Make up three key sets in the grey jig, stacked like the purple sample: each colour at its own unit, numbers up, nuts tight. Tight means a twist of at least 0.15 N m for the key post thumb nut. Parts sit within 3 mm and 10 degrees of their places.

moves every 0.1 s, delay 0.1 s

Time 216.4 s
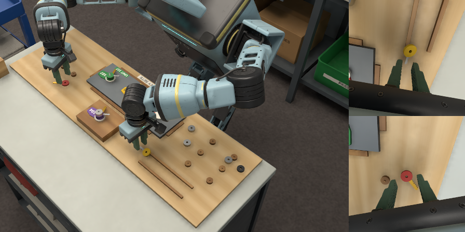C550 R398766521500600499458499409042e394724597 L472768446499600500428500430020e548696442

L500510500
L500509500
L500505500
hold
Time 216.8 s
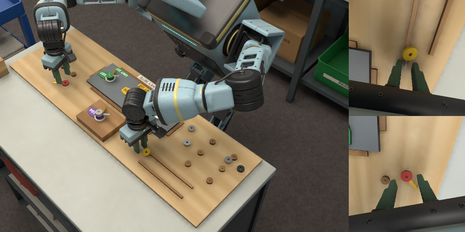C550 R398766521500600499458499409042e394724597 L472772446499600500428500430020e547698441

hold
L500502500500500500480
hold
hold
hold
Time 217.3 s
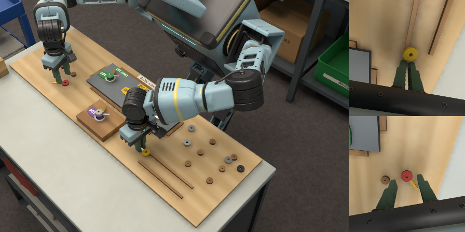C550 R399766521500600499458499409042e394724597 L472772446499600500428500430006e547698441

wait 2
L499498501
L498492503
L494490506
L491495509
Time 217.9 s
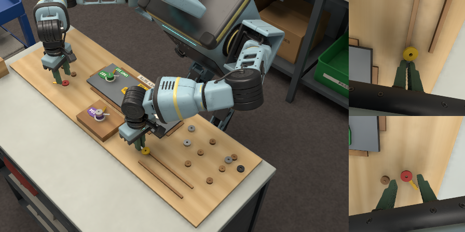C550 R398766521500600499458499409042e394724597 L471770447499600500428500430006e547698441

L491503508
L495509504
L499508501
L500504500
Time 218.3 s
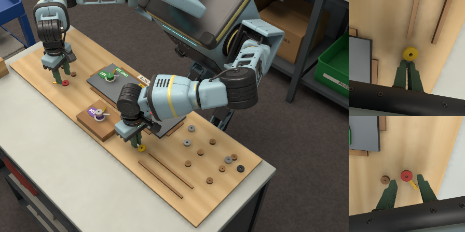C550 R398766521500600499458499409042e394724597 L468772450499600500428500430006e544698442

L500501500
hold
hold
L500501500500500500532
hold
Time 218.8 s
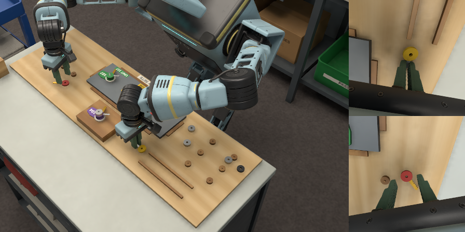C550 R398766521500600499458499409042e394724597 L468772450499600500428500430007e543698442

hold
hold
hold
hold
L500495500
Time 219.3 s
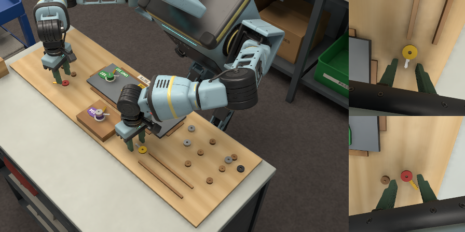C550 R398766521500600499458499409042e394724597 L468772450499600500428499430037e543698442

L501486500
L503482497500506500500
L509485492500518500500
L512492489500524500500
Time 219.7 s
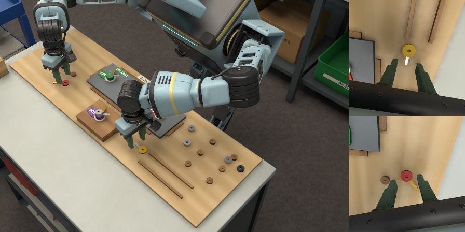C550 R398766521500600499458499409042e394724597 L469767449500600500423500436038e545696443

L511498489500522500500
L507501492500514500500
L503500497500506500500
hold
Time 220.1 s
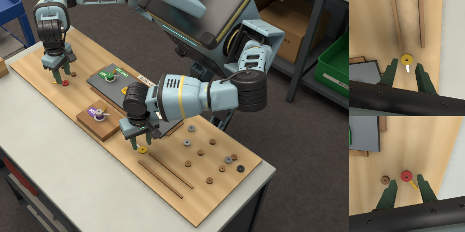C550 R398766521500600499458499409042e394724597 L473766445499600500409499459038e550698440

hold
hold
L500507500500502500500
L499514500500504500500
L499517499500503500500
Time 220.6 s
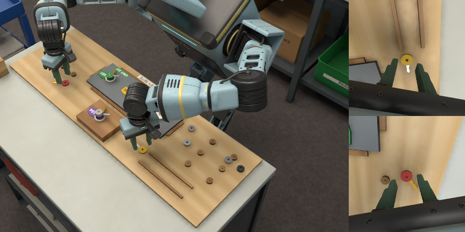C550 R398766521500600499458499409042e394724597 L473767445499600500408499460038e550698440

L500514500
L500508500
L500503500
hold
